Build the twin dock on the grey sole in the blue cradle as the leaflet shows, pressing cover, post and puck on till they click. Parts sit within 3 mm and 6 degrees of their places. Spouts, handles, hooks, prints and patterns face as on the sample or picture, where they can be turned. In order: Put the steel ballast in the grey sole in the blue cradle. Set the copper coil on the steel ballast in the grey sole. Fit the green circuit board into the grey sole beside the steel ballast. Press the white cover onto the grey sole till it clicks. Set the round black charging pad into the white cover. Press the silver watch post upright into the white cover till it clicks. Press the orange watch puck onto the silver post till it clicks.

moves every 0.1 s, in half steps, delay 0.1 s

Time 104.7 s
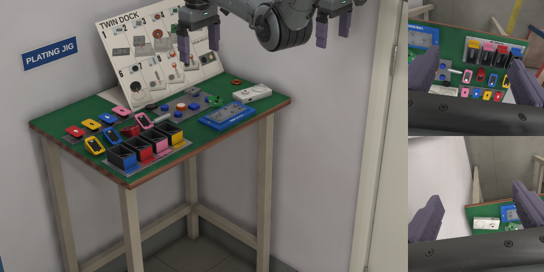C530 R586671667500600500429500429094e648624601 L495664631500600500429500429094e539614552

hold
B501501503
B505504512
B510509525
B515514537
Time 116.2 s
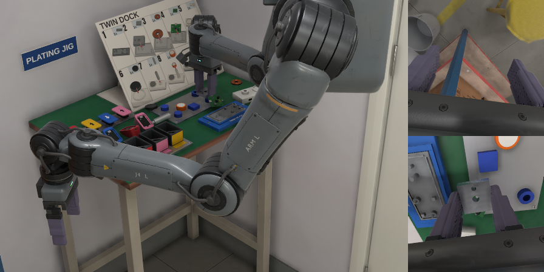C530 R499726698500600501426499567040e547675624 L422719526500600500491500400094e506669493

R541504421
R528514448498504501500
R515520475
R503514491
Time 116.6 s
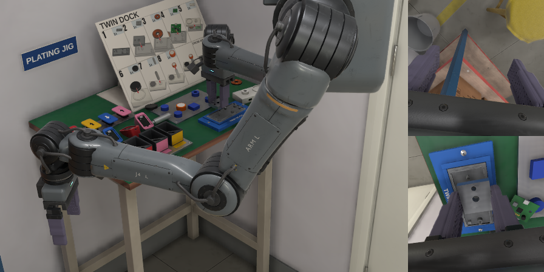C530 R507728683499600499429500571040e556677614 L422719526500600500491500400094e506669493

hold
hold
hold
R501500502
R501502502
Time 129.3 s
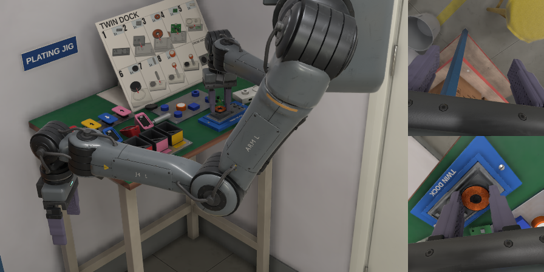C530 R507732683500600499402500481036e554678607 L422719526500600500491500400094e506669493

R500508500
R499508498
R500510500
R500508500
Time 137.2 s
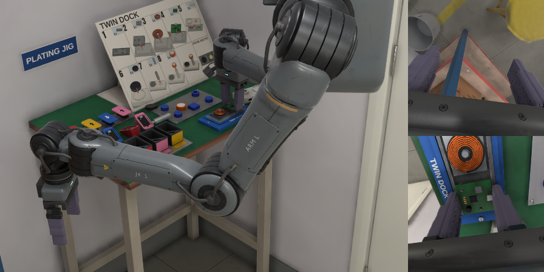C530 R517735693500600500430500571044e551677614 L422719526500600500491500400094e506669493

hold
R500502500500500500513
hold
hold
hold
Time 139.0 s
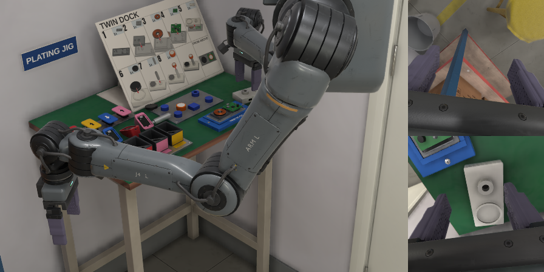C530 R533727718499600500447500585074e548671635 L422719526500600500491500400094e506669493

R511510517499502498500
hold
hold
hold
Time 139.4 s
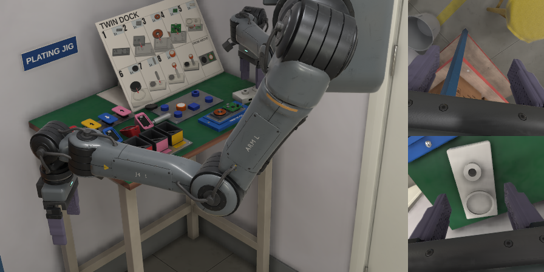C530 R535728722500600499448501585074e547670637 L422719526500600500491500400094e506669493

R499514498502500499500
R500526500
R500536500
R500540500502500499500
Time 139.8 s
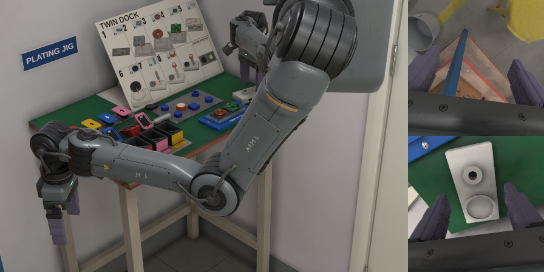C530 R535733721500600500448500585074e545670636 L422719526500600500491500400094e506669493

R500534500
R500526500500500500460
R501514502500500500460
R501504502500500500460
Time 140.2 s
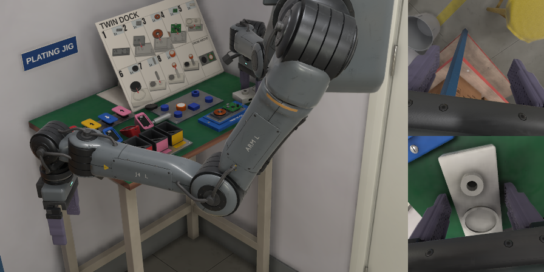C530 R535739722500600500448500585074e542670636 L422719526500600500491500400094e506669493

hold
R500500500500500500460
R500500500500500500490
R500500500500500500490
R500500500500500500490
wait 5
R500478500502498499500
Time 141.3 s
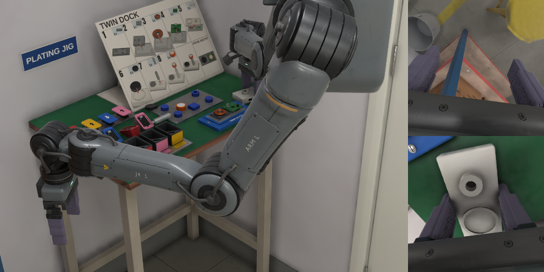C530 R535739722500600500448500585057e542670636 L422719526500600500491500400094e506669493

R500454500502494501500
R497448497506474500500
R494452495510452499500
R493460490510442499500
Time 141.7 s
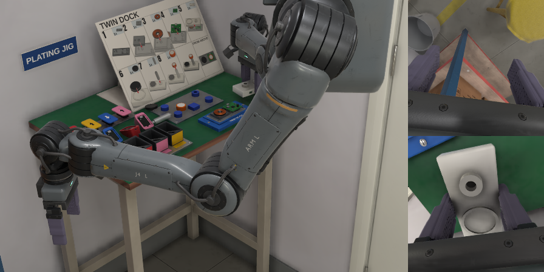C530 R534730721500600505436497577057e547672632 L422719526500600500491500400094e506669493

R490466486508440498500
R487472483507438496500
R486478481507438496500
R486484479505438496500
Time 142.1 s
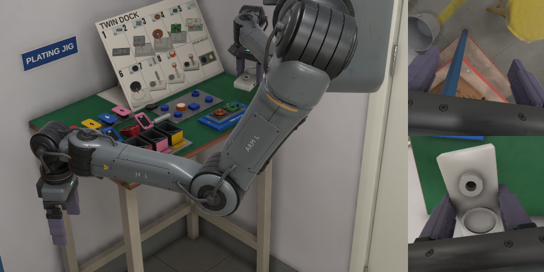C530 R532722718499599511408495539057e551675625 L422719526500600500491500400094e506669493

R486488479505438494500
R484490480504438493500
R484492480504440493500
R486494479505440494500
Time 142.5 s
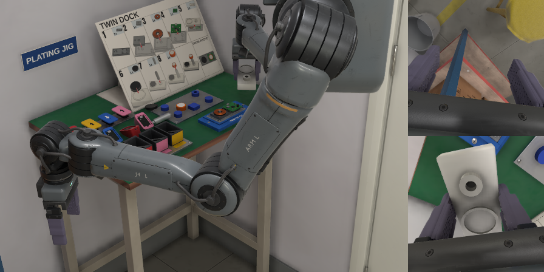C530 R528720713498599514400499491057e552676619 L422719526500600500491500400094e506669493

R485496477504438493500
R485498477502438493500
R486498479502438491500
R486498479502438491500
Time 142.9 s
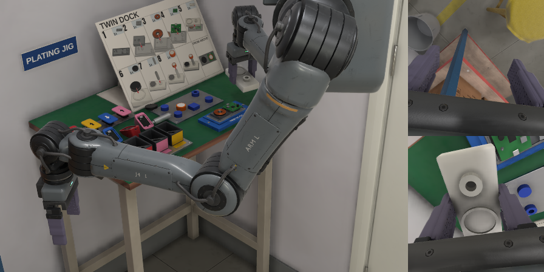C530 R525719708496599515416505446057e552677614 L422719526500600500491500400094e506669493

R487500477502440491500
R485500477500440494500
R485500477500438494500
R485502477500438492500
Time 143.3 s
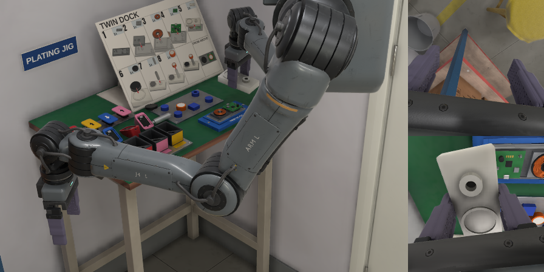C530 R522719703496599514452510413057e551678610 L422719526500600500491500400094e506669493

R484502475500438492500
R484502475498438492500
R484504475498440492500
R484506473498440492500
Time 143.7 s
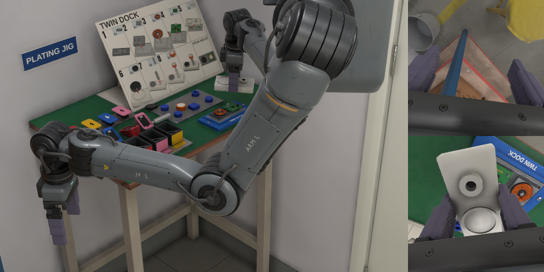C530 R518719698496599511499511401057e549678607 L422719526500600500491500400094e506669493

R483508472496438493500
R483512470494438493500
R481518470492440494500
R484530475491442492500
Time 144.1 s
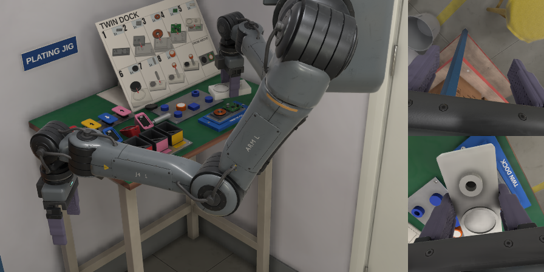C530 R514722691497600506545506411057e546678605 L422719526500600500491500400094e506669493

R490540482492450494500
R497544490493470498500
R499540496
R499524498500498500500
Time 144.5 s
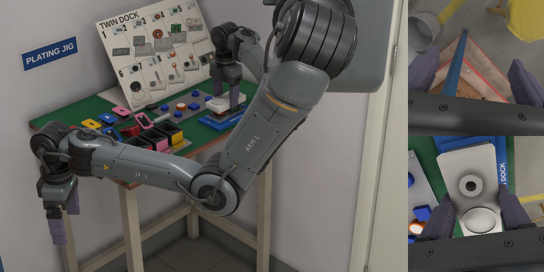C530 R513730688500600500570500429057e547678607 L422719526500600500491500400094e506669493

R502508499
hold
hold
hold
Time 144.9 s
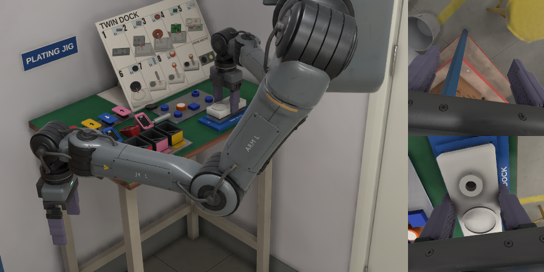C530 R513733688500600500571500429057e548678607 L422719526500600500491500400094e506669493

hold
R498500501
R498498501
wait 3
R500502500
R500504500
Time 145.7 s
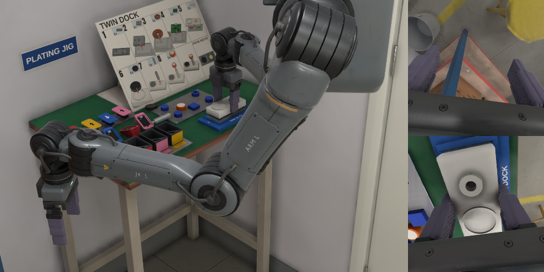C530 R512732688500600500571500429057e548678607 L422719526500600500491500400094e506669493

R500506500
R500508500
R500508500
R500508500
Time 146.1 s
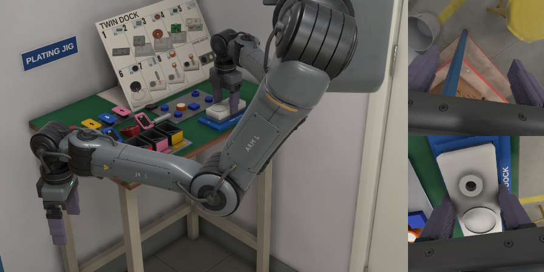C530 R512734688500600500571500429057e548678607 L422719526500600500491500400094e506669493

R500508500
R502508499
R503512497
R503518495
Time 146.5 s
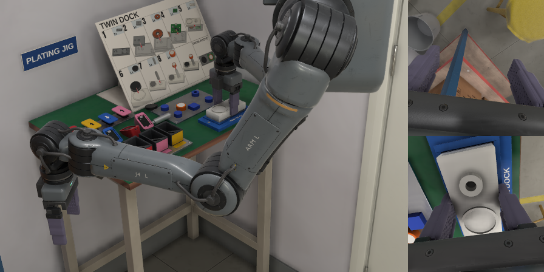C530 R512735688500600500571500429057e549678607 L422719526500600500491500400094e506668493

R504522493501500498500
hold
hold
R501510498
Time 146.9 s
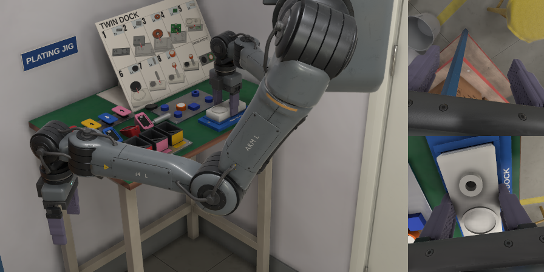C530 R512735688500600501571500429057e550678607 L422719526500600500491500400094e506669493

R500502500500500500514
R500500500
hold
hold
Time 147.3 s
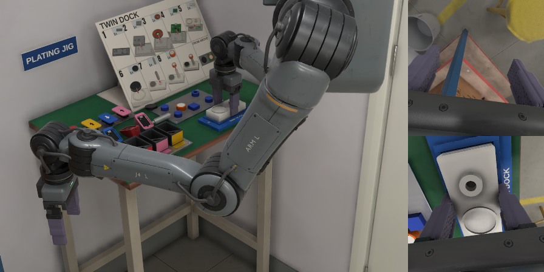C530 R512735688500600501571500429062e550678608 L422719526500600500491500400094e506669493

hold
hold
R501496502
R500476500
R494456502500502500477
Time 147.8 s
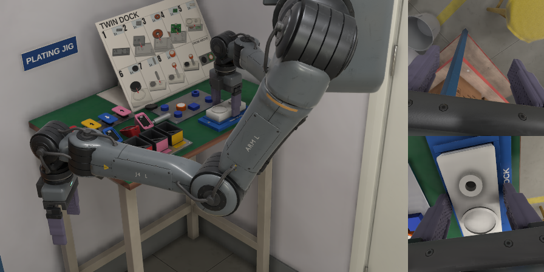C530 R513734688501600501571500429071e548678607 L422719526500600500491500400094e506669493

R465456510498516501500
R437468519498532501500
R423482523498546499500
R423496523496556499500
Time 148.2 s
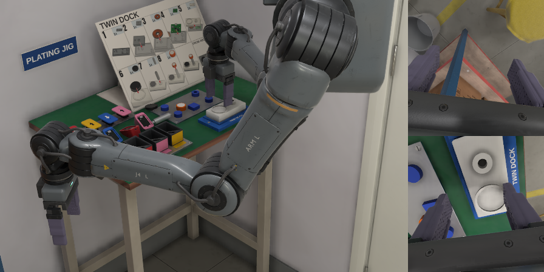C530 R503726691500600500557500418071e542677613 L422719526500600500491500400094e506669493

R427502522496558499500
R429502521498560501500
R433502520498560501500
R434502517496560499500
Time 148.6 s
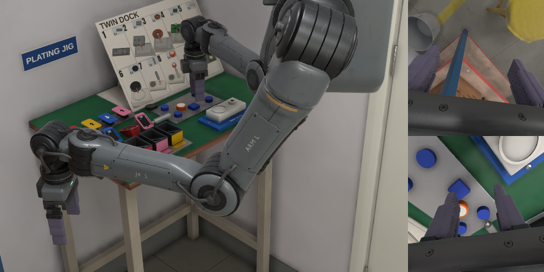C530 R487726696500600497515497401048e536673624 L422719526500600500491500400094e506669493

R434502517495560497500
R435502519497560497500
R433502520497560497500
R429502521497560497500
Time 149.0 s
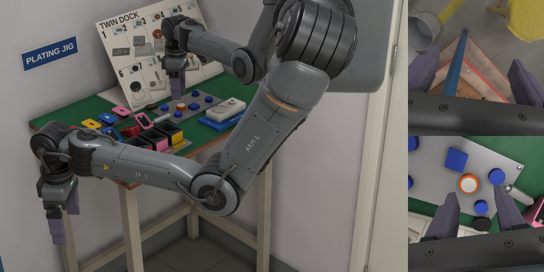C530 R472726700500600493468493405048e525667633 L422719526500600500491500400094e506669493

R423502523497554497500
R423504523498548499500
R441512518499534498500
R464518511499520498500
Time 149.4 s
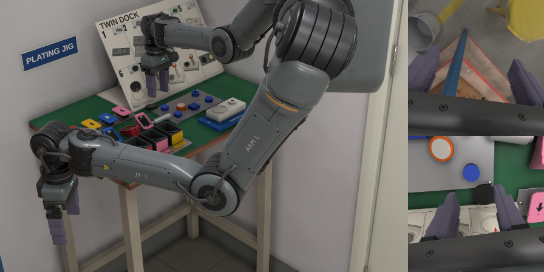C530 R455727705499600491433492426048e511654643 L422719526500600500491500400094e506669493

R485514505500510500500
hold
hold
hold
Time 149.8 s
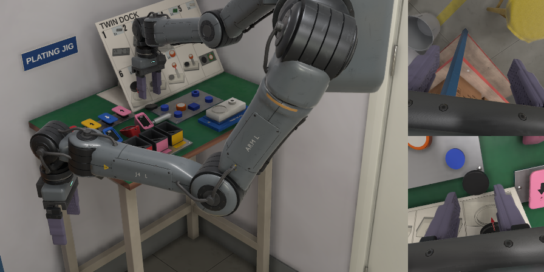C530 R452730706499600491429493430048e509651645 L422719526500600500491500400094e506669493

R498518499
R497536497502498499500
R499538496
R497534497500500500460
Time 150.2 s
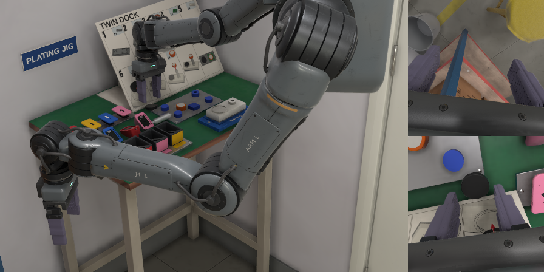C530 R452735705500600491429494430048e508648647 L422719526500600500491500400094e506669493

R498520501500500500460
R499506502500500500460
R499502498500500500460
R499502498500500500490
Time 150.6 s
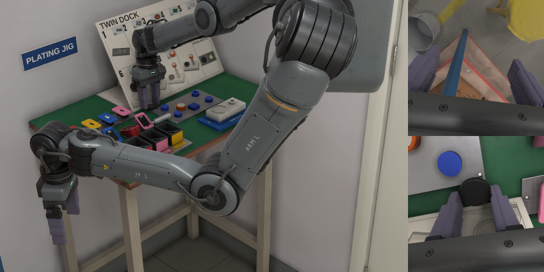C530 R452738705500600491429494430039e506644649 L422719526500600500491500400094e506669493

R499502498500500500490
R499502498500500500490
hold
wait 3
R502480499501496502500
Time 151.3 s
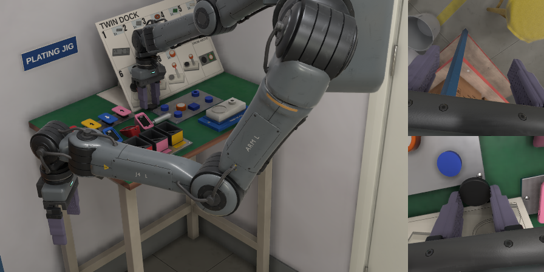C530 R452738705500600491429494430039e506644649 L422719526500600500491500400094e506669493

R505458496501492502500
R522450489499482502500e531558455
R535446485499470504500e543560454
R550452477500458506500
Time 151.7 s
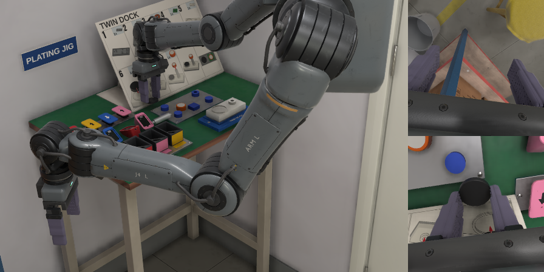C530 R455729704498600491437492422039e513657640 L422719526500600500491500400094e506669493

R566466470502450506500
R573480470502444506500
R571490471500442506500
R567494472502442508500
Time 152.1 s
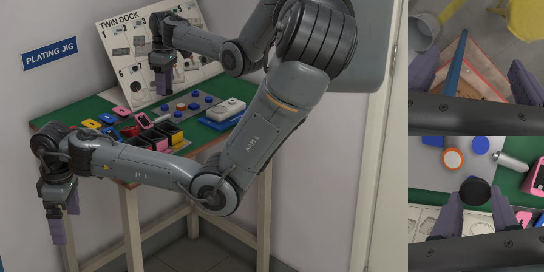C530 R469722698497600492472491404039e526669629 L422719526500600500491500400094e506669493

R567496472502442508500
R567498472502444508500
R565498473504444507500
R567498472504444507500
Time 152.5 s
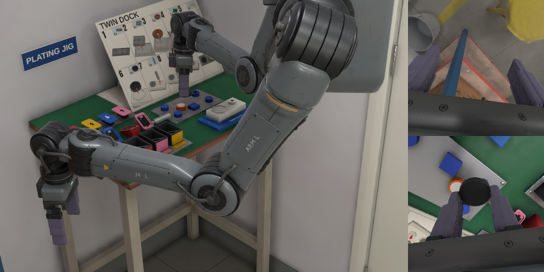C530 R483721692493599492517493402039e534674617 L422719526500600500491500400094e506669493

R572498468504444505500
R574504468504448505500
R576512469504454505500
R559522474501468504500
